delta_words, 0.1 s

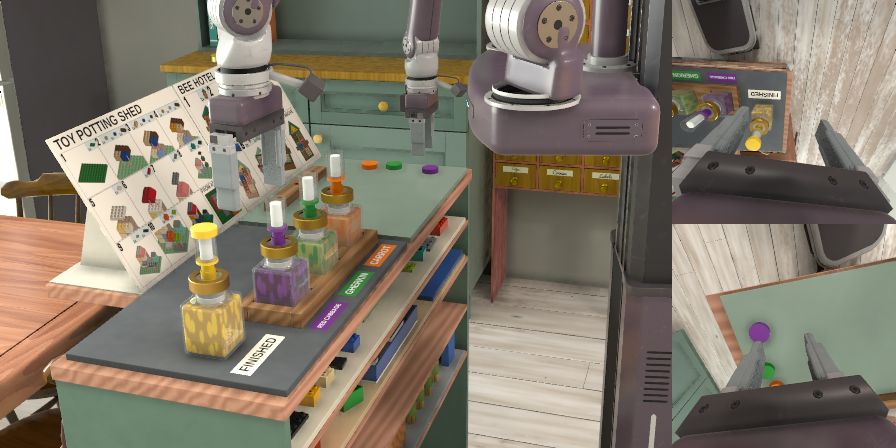R 164 590 1992, 0 100 -2, -36 -2 -93, 56. L -122 379 1130, -1 100 0, -48 0 -88, 94. Base. Camera 1534, -2 36 93, 100 4 0

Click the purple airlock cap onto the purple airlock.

R right 16 down 21 away 33 tipaway 1 L right 0 tipaway 0 B500500500
